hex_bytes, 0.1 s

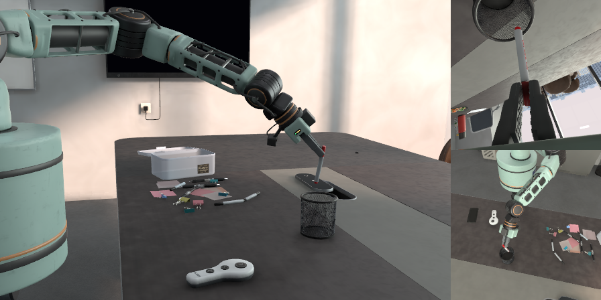R 250 226 1151, 68 73 4, 12 -17 98, 9. Camera 429, 0 18 98, 100 -1 0

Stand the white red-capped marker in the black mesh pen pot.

7DF80782C828806737FFF
